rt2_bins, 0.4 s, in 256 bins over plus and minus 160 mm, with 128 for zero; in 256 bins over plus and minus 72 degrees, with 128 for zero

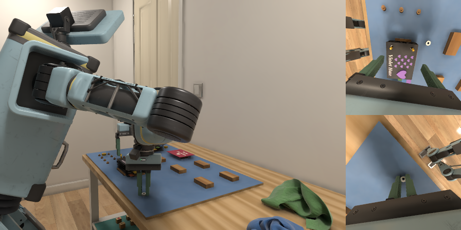R 299 -252 23, -6 -10 -99, -86 51 0, 13. L 363 6 87, 0 1 -100, 99 -14 0, 100. Base. Camera -22 -947 358, 52 85 -11, 85 -53 1

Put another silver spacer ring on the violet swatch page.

0 128 128 128 128 128 128 255 166 150 139 128 128 101 113 128 128 128
